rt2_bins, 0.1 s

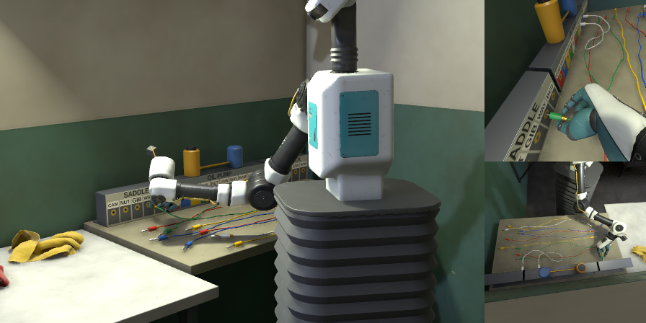R 466 -552 871, 52 -48 -71, -80 -56 -21, 4, tips 17 34 125, 16 62 126, 7 44 66, -10 43 58, -22 41 53. Base. Camera 459 1586 1442, -13 -97 -20, -99 13 -1

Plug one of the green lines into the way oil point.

0 127 129 128 128 127 129 242 127 129 128 128 126 128 128 128 132 128 127 131 128 128 131 128 128 128
